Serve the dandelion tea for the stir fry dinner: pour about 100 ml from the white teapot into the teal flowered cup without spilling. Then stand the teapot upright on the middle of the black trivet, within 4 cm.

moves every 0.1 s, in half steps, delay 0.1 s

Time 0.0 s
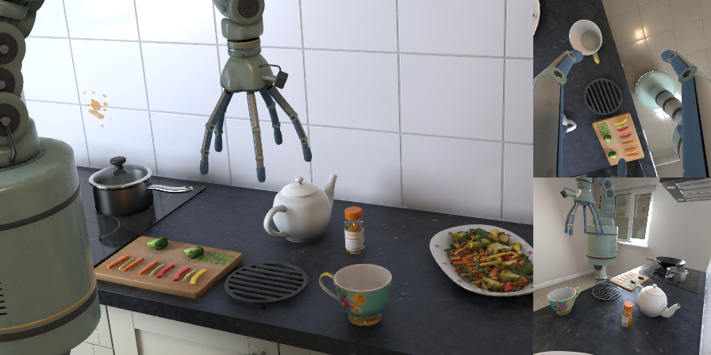C521 R483641638500600500402500517182t500400692i595469692m559581692r441581692l405469692e440537621

hold
R499502504500498500500
R499506513499496499500
R499510530498490496500
R500516550496484493500
R499524571496480490500
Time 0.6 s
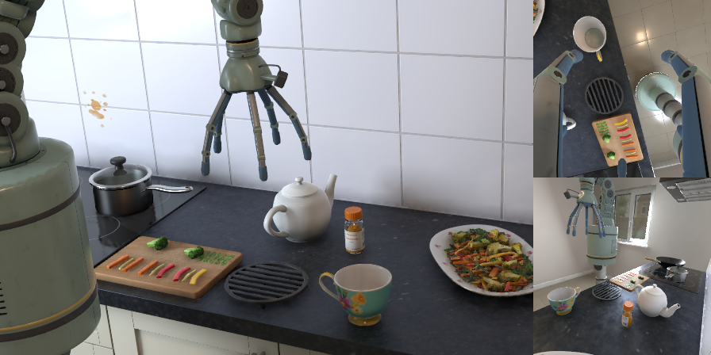C521 R483642643502600499401502512182t500400692i595469692m559581692r441581692l405469692e440538623

R498530586495474487500
R496532593494470486500
R498532598494470486500
R495534601494470486500e496506596
R496534599494468486500e494510596
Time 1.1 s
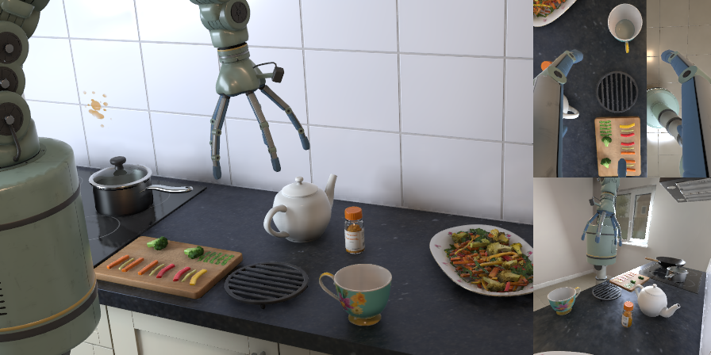C521 R483650666514599494402513487182t500400692i595469692m559581692r441581692l405469692e441539642

R498536598497468486500e491516594
R498534598497468486500
R498534598495468485500
R496536599494468486500
R498536598497470486500
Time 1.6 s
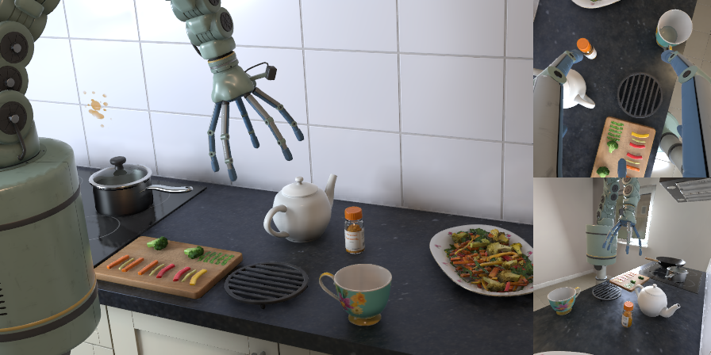C521 R483660692528596494412523458182t500400692i595469692m559581692r441581692l405469692e438544669

R499536596495468485500
R501536595495468485500
R503538595495468485500
R507544585494468486500
R512546578495468485500
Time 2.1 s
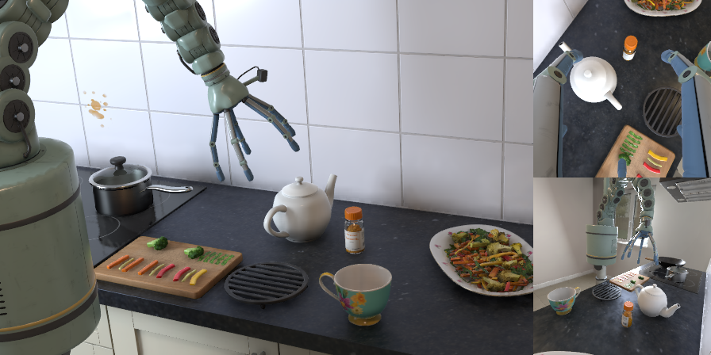C521 R483670717540591498431529434182t500400692i595469692m559581692r441581692l405469692e431555692

R513546562497470486500
R517540546497474489500
R516532527497482492500
R514522514498488493500
R509514505501494496500
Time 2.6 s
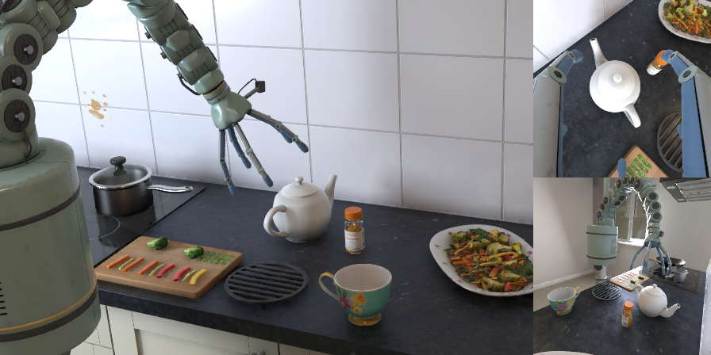C521 R487680730549587503450531419182t500400692i595469692m559581692r441581692l405469692e428568705

hold
hold
hold
R501500499
R504506501t500505500i496501500m497496500r503496500l505501500
R507516504
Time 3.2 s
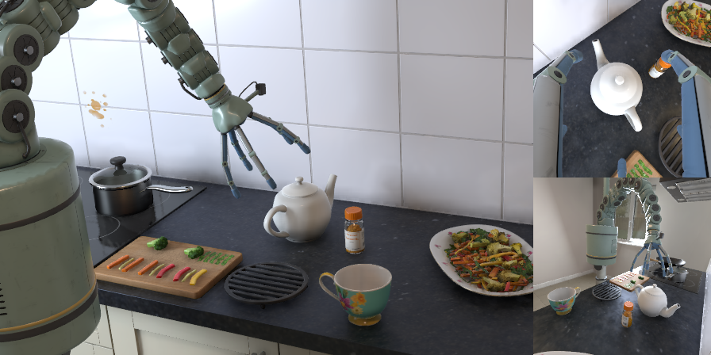C521 R488681731550587505452532419182t500400692i595469692m559581692r441581692l405469692e429570705

R514530508t500504500i496501500m497496500r503496500l504501500
R523542511t500503500i496501500m498497500r502497500l503501500
R530552515t500499500i499500500m499499500r501499500l501500500
R531560516t500510503i484505504m490486504r510486504l517505504
R533564512t500501500i499500500m500500499r500500499l501500500
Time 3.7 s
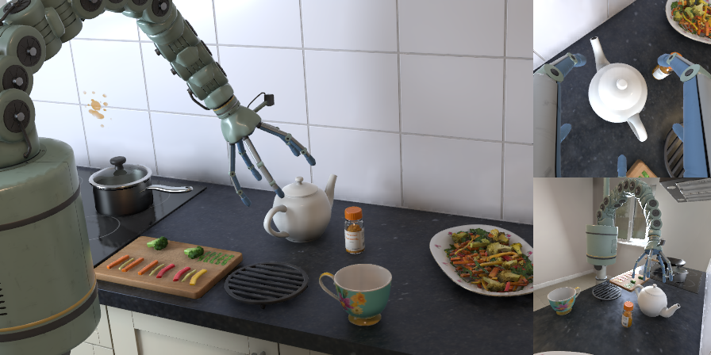C521 R493690733549587504451532419173t500406692i588471692m554575692r446575692l412471692e432579708

R536562509t500508501i489503502m494491502r506491502l510503502
R533554506t500496498i507498497m505507497r495507497l492497497
R528544505i506498498
R523532505m505507498r495507498
R517528502t500502500i499500500m500499500r500499500l501500500
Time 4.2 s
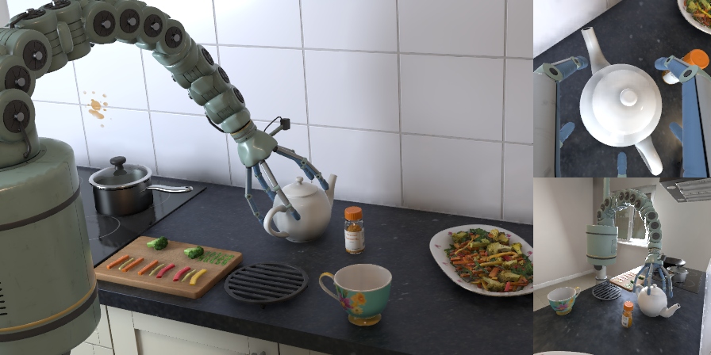C521 R501706735549587504451532419170t500408692i586472692m553573691r447573691l414472692e437598710

R513522501i498501500
R509516503l502501500
R506508503
hold
hold
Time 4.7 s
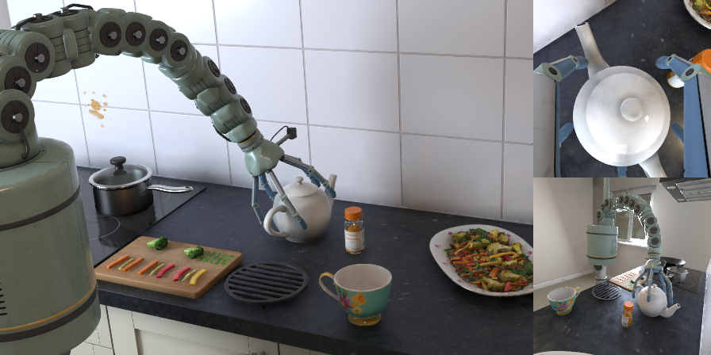C521 R503710735550587504451532419166t500411692i585472692m552572692r448572692l416473692e438602709

Rt500501500i498501500m499498500r501498500l502501500
Rt500504500i496501500m497497500r503497500l505502500
Ri496501500
Rt500503500i496501500m498497500r502497500l505501500
Rt500502500i496501500m498497500r502497500l505501500
Rt500502500i496501500m498497500r502497500l505502500
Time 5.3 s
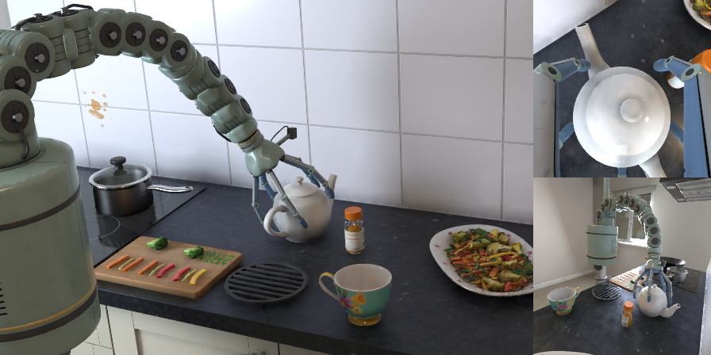C521 R504710735550587505452532419155t500416692i579474692m549568692r451568692l422475691e438602709

Rt500503500i496501500m497497500r503497500l505502500
Rt500503500i496501500m497496500r503497500l505502500
Rt500503500i496501500r503496500l505502500
Rt500504500i496501500m497496500r503496500l505502500
Rt500504500i496501500m497496500r500501500l500500501
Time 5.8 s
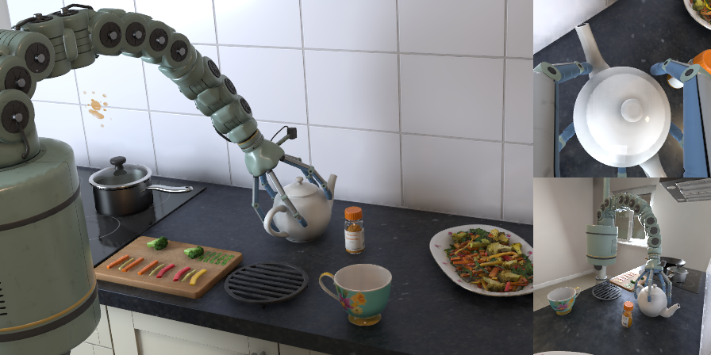C521 R504710735550587505452532419144t500420692i573476692m545562692r454563692l429477691e438603709

Rt500504500i496501500m497496500l499500500
Rt500503500i496501500m500501500
R500500500t500503500i496501500
Rt500503500i501500500
Rt500503500
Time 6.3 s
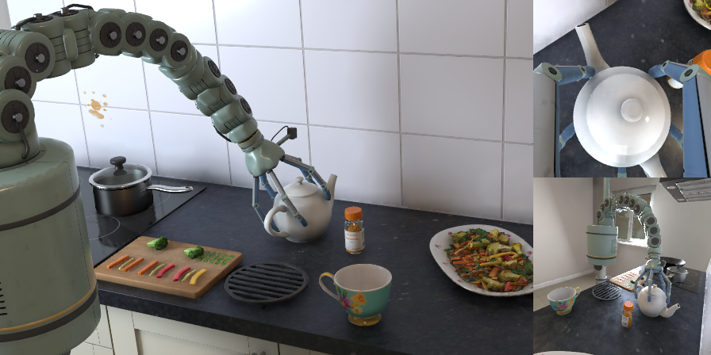C521 R504710735550587505452532419139t500427692i570477691m544561692r454564692l427476691e438602709

hold
Rt500502500
hold
Rt500498500
Rt500513500i478507500m486481501r514481501l523507501
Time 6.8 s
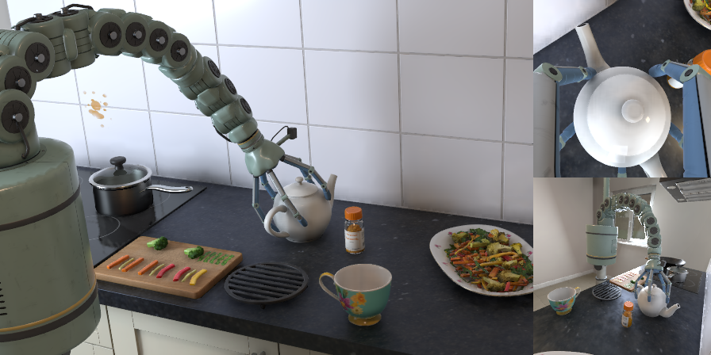C521 R504710735550587505452532419138t500428692i570477692m545561692r454564692l428476691e438603709

Rt500530498i455515496m472462497r528461498l546515497
Rt500543495i439520489m462448490r538447492l563520490
hold
Rr538448491
hold
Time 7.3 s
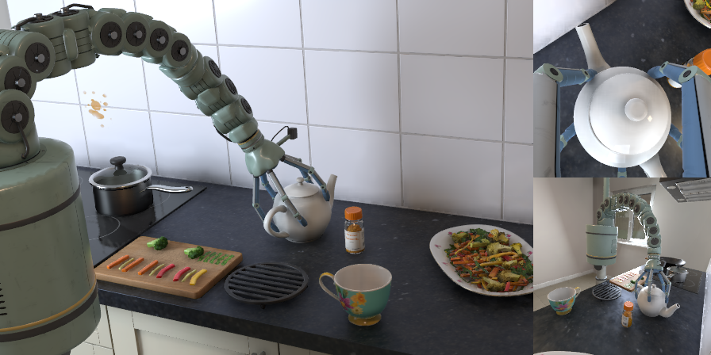C521 R504710735549587505451532419132t500431692i567478692m543559692r456561692l431478692e439602709

Rm462448489
hold
R500492500
R500484500
R501468501
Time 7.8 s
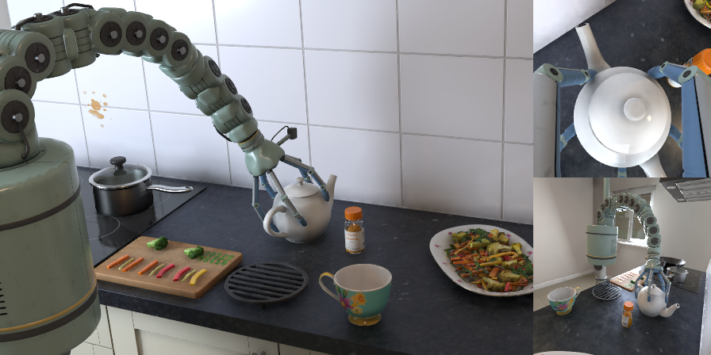C521 R503710735549587505451532419132t500431692i567478692m543559692r455561692l431478692e439601709

R501452501
R498430496
R497420483500502500500
R493424458499508501500
R493434435499512501500
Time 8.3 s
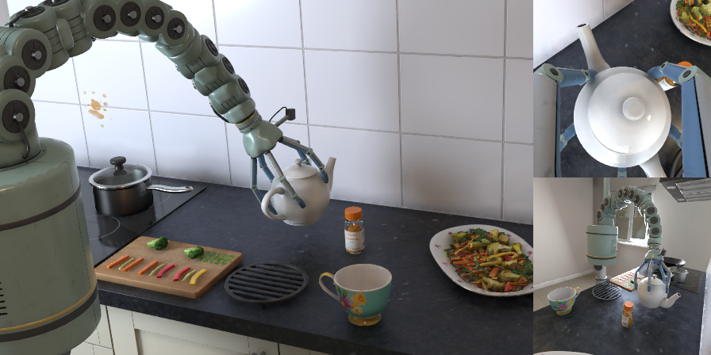C521 R503696732549587504451532419132t500431692i567478692m543559692r455561692l431478692e438590707

R488458414499514501500t500545493i437520487m461446487r540445489l564521487
R490470410499516501500
R488484403496518502500
R488486403496518502500
R489488401497518503500
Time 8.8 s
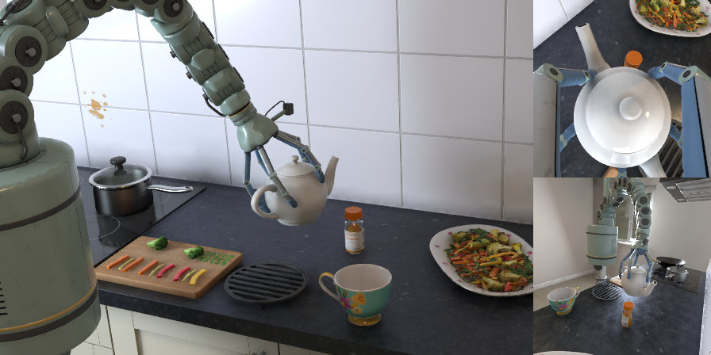C521 R501689709548588496440530426132t500432692i567478692m543559692r455561692l431478692e441575696

R489486401497518503500
R489488401497518503500e494476475
R489488401497518503500
R491488388497518500500
R488490380497520503500
